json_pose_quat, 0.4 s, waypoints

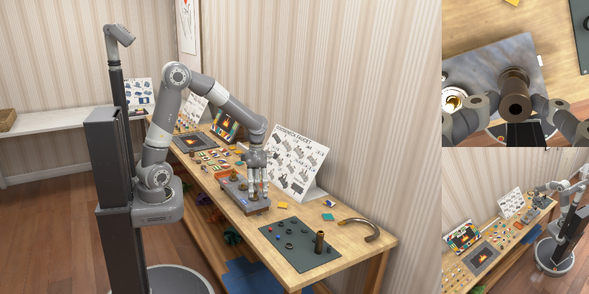R 491 56 135, -2 -3 -100, -9 -100 3, 31, tips 0 -29 176, 30 95 176, 0 26 178, -30 97 176. Base. Camera 159 -1099 822, 14 91 -39, 99 -16 -1
{"arm": {"position": [0.491, 0.056, 0.135], "rotation": [0.017, 0.999, -0.045, -0.008], "gripper": 0.031, "thumb": [0.000, -0.029, 0.176], "index": [0.030, 0.095, 0.176], "middle": [0.000, 0.026, 0.178], "ring": [-0.030, 0.097, 0.176]}, "base": [0.000, 0.000, 0.000]}

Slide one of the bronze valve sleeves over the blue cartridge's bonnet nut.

{"arm": {"position": [0.491, 0.056, 0.111], "rotation": [0.020, 0.999, -0.048, -0.002], "gripper": 0.017, "thumb": [0.000, -0.014, 0.171], "middle": [0.000, 0.004, 0.170]}, "base": [0.000, 0.000, -0.001]}
